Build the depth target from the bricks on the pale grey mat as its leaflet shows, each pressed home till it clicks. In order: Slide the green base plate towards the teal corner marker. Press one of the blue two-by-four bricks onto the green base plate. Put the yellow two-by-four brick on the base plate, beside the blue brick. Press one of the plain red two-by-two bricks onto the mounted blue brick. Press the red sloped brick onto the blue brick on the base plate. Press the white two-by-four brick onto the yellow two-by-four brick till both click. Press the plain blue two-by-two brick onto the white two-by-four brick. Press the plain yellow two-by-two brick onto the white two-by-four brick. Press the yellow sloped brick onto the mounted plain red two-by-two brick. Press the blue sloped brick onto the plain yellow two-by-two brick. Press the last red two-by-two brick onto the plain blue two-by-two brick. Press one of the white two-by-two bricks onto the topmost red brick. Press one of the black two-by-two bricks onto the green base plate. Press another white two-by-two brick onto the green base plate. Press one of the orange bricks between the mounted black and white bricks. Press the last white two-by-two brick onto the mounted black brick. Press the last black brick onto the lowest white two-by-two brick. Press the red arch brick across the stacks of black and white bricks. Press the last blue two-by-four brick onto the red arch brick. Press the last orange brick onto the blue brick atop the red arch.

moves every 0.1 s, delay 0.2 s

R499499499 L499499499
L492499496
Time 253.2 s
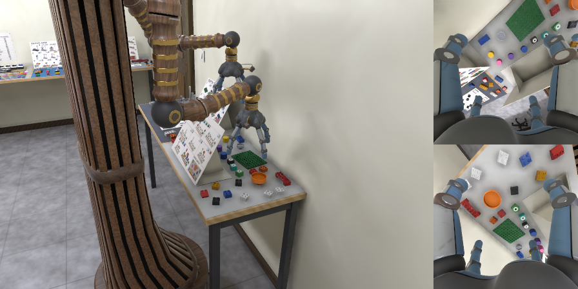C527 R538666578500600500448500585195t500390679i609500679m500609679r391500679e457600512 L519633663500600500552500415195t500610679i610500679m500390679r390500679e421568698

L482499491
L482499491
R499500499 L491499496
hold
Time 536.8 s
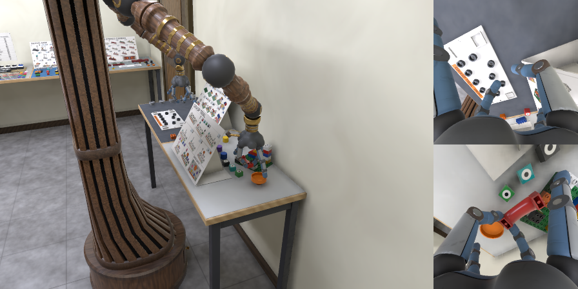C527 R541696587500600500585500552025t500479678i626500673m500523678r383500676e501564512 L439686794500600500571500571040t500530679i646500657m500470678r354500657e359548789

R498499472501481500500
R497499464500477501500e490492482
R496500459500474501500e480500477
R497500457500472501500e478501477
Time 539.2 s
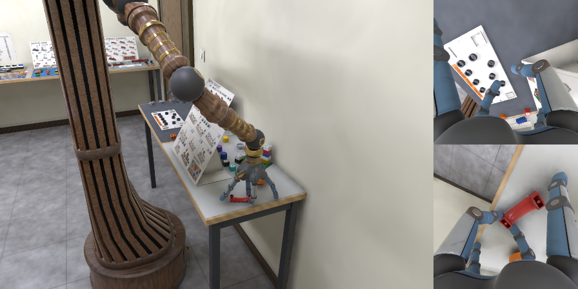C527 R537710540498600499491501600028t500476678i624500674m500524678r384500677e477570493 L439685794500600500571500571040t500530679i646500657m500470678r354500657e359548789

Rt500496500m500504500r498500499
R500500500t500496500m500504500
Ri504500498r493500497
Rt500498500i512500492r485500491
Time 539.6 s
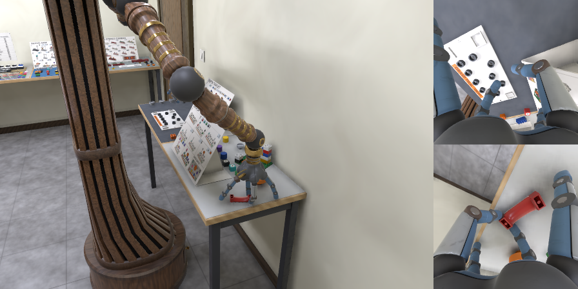C527 R537710540498600499491501600034t500474678i626500673m500527678r383500676e477570493 L439685794500600500571500571040t500530679i646500657m500470678r354500657e359548789

Rt500499501i513500491m500501501r483500490
Rt500499501i513500490r484500489
Rt500499501i510500492r488500491
Ri505500495r490500493
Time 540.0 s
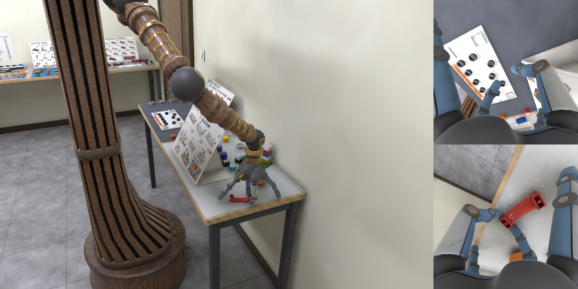C527 R538710540498600499491501600039t500471678i637500666m500530678r368500668e477570493 L439685794500600500571500571040t500530679i646500657m500470678r354500657e359548789

Ri504500496r492500494
Ri504500496
Ri503500497
Rr497500497
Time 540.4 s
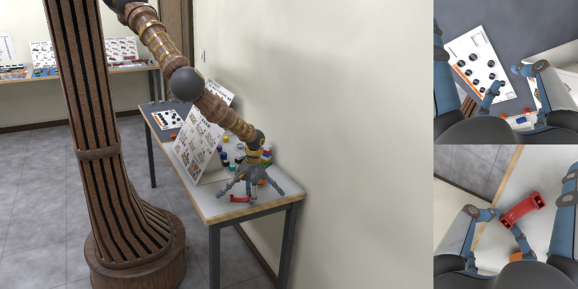C527 R538710540498600499491501600040t500470679i640500663m500530679r355500659e477570493 L439685794500600500571500571040t500530679i646500657m500470678r354500657e359548789

hold
R499498499i506500494
R499491499
R496484500500500501500
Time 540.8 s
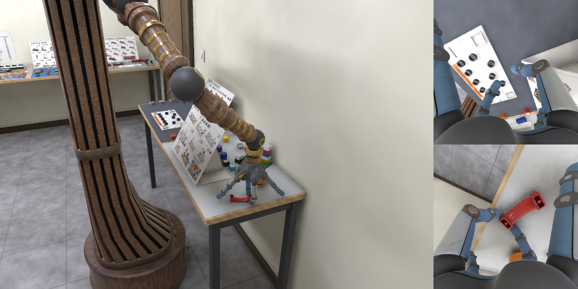C527 R537710540498600499491501600040t500470679i639500664m500530679r357500660e477570493 L439685794500600500571500571040t500530679i646500657m500470678r354500657e359548789

R486481501500501504500r496500496
R473481503500502507500
R462482504500504510500
R455483505500505513500r497500497e497490492
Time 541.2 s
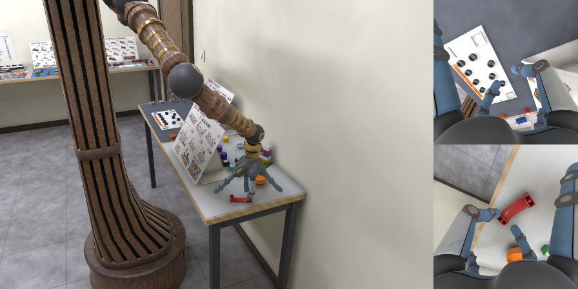C527 R529701541491600499493501600040t500470679i640500663m500530679r357500660e475565489 L439685794500600500571500571040t500530679i646500657m500470678r354500657e359548789

R455485505500504513500
R459487504500503512500r497500497
R466490503501503510500
R473492503501503509500
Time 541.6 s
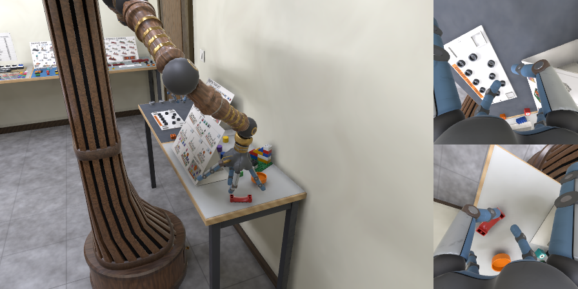C527 R512695543476597499499501600040t500470679i640500663m500530679r358500661e472561485 L439685794500600500571500571040t500530679i646500657m500470678r354500657e359548789

R480494502500502507500r497500497
R487497501500501504500
R493499500
Rr497500497
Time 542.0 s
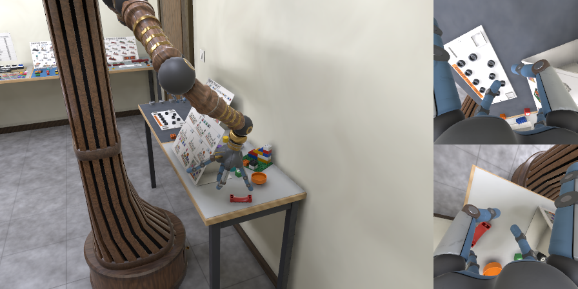C527 R502692544467594501502500600040t500470679i640500663m500530679r359500662e470561483 L439685794500600500571500571040t500530679i646500657m500470678r354500657e359548789

hold
Rr497500497
R500500500r497500497
R502505500r494500495
R504511499
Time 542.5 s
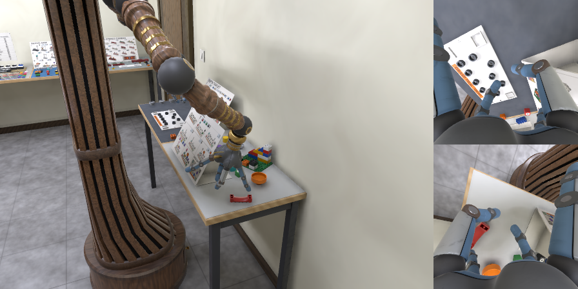C527 R502692544466594501502500600040t500470679i640500663m500530679r361500663e470561484 L439685794500600500571500571040t500530679i646500657m500470678r354500657e359548789

R503512499
R501509500500500500500
R499505500
R499502500500500500500
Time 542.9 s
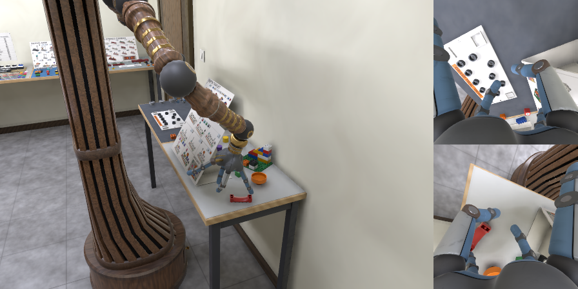C527 R504697544466594501502500600040t500470679i640500663m500530679r355500658e471564486 L439685794500600500571500571040t500530679i646500657m500470678r354500657e359548789

R499501502
R499501505
R499501506r501500501
R500501506
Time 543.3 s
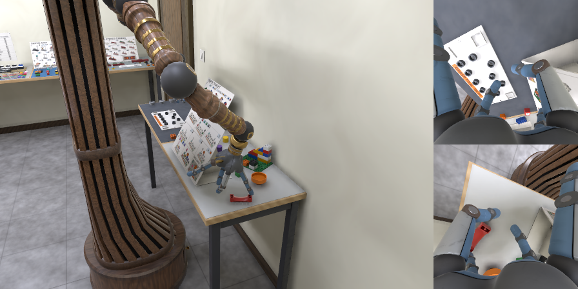C527 R503698545466594501502500600040t500470679i640500663m500530679r354500658e472565487 L439685794500600500571500571040t500530679i646500657m500470678r354500657e359548789

R500502506
R499503505r499500499
R499503505
R499504505r498500498
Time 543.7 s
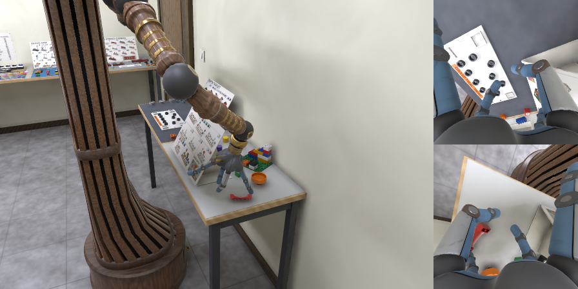C527 R504699548466594501502500600040t500470679i640500663m500530679r355500658e473566488 L439685794500600500571500571040t500530679i646500657m500470678r354500657e359548789

R499505505r499500499
R499504505
R500497506r498500498
R500488506r499500498e506493500
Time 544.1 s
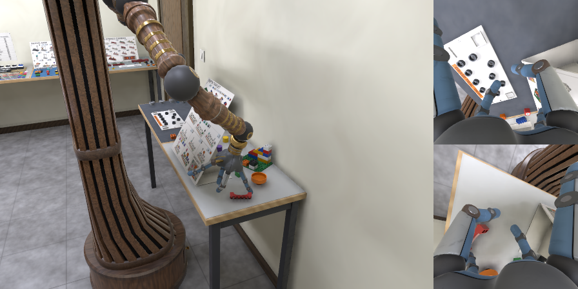C527 R504701550466594501502500600040t500470679i640500663m500530679r355500658e474568490 L439685794500600500571500571040t500530679i646500657m500470678r354500657e359548789

R499480504
R499476500r498500498
R499478493r497500497
R499483489r497500497
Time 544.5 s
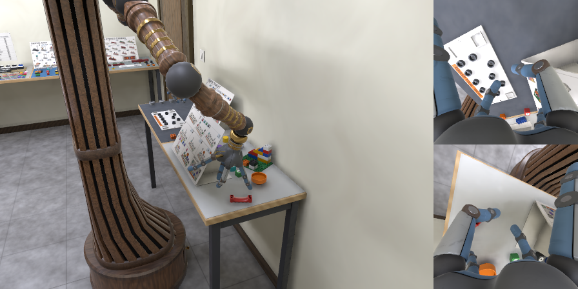C527 R504693552466594501502500600040t500470679i640500663m500530679r358500661e475564488 L439686794500600500571500571040t500530679i646500657m500470678r354500657e359548789

R500491492r497500497
Rr497500497
Rr497500497
R499500500
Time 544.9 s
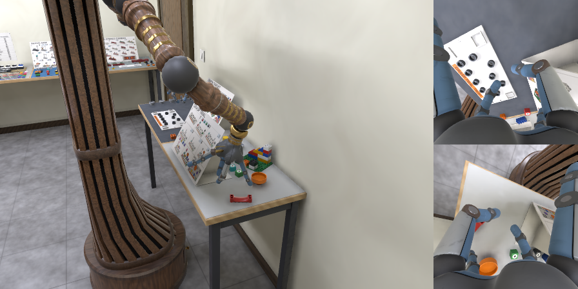C527 R504689549466594501502500600040t500470679i640500663m500530679r359500662e473560485 L439685794500600500571500571040t500530679i646500657m500470678r354500657e359548789

Rr497500497
Rr494500494
R499504492
R499512479r493500494
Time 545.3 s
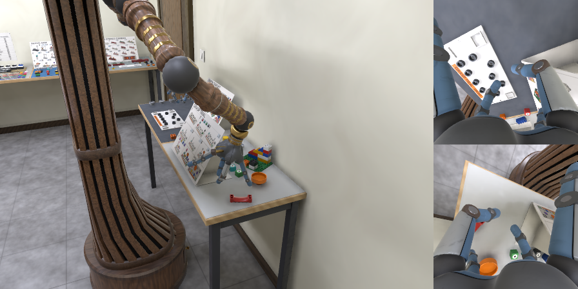C527 R504689549466594501502500600040t500470679i640500663m500530679r361500663e473560485 L439685794500600500571500571040t500530679i646500657m500470678r354500657e359548789

R499516478
R499515489r497500497
R500512498r497500497
R500509500
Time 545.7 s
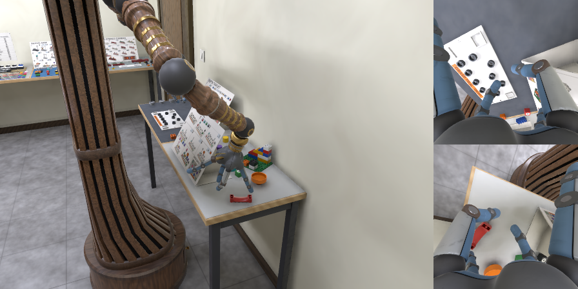C527 R504696542465594501502500600040t500470679i640500663m500530679r357500660e471563485 L439685794500600500571500571040t500530679i646500657m500470678r354500657e359548789

R499505500r495500496
R498502500r497500497
R499501501r498500498
R499500503r498500498
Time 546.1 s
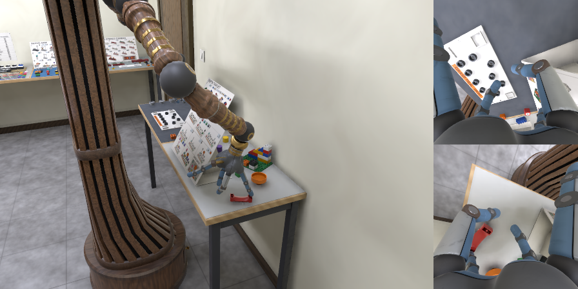C527 R504698542466594501502500600040t500470679i640500663m500530679r355500659e471564486 L439685794500600500571500571040t500530679i646500657m500470678r354500657e359548789

R499500505
R500501507
R500501507
R499502507
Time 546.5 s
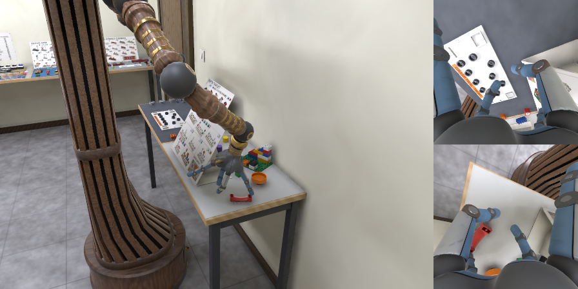C527 R504698545466594501502500600040t500470679i640500663m500530679r353500657e472565487 L439685794500600500571500571040t500530679i646500657m500470678r354500657e359548789

R499503507
R499504506
R500504505
R500504504r501499501
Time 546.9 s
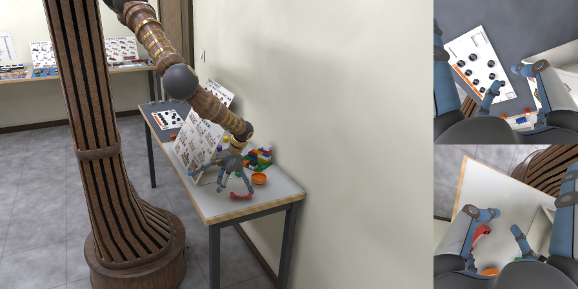C527 R504700548466594501502500600040t500470679i640500663m500530679r353500656e473567489 L439685794500600500571500571040t500530679i646500657m500470678r354500657e359548789

R499504504e506502505
R499504503r501500501
R499504502
R499503501
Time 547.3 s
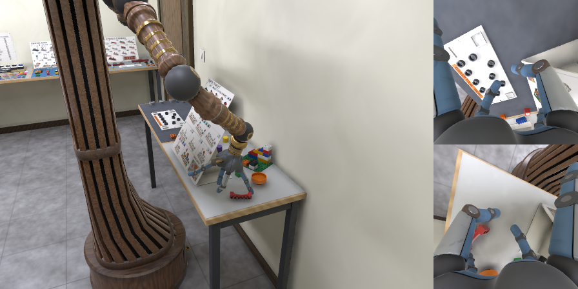C527 R504702550466594501502500600040t500470679i640500663m500530679r353500657e474568490 L439685794500600500571500571040t500530679i646500657m500470678r354500657e359548789

R499501500
R500500500
hold
hold
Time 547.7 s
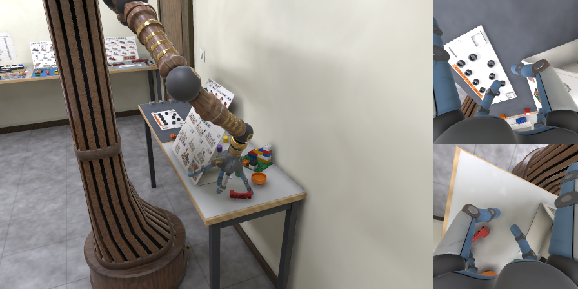C527 R504703550466594501502500600040t500470679i640500663m500530679r354500657e475569491 L439685794500600500571500571040t500530679i646500657m500470678r354500657e359548789

hold
R499500501
R499500504
R500498506
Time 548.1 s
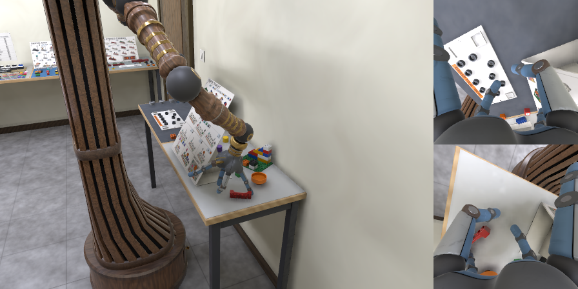C527 R504703551466594501502500600040t500470679i640500663m500530679r354500657e475569491 L439685794500600500571500571040t500530679i646500657m500470678r354500657e359548789

R500496506
R500491505
R499484502
R499479498
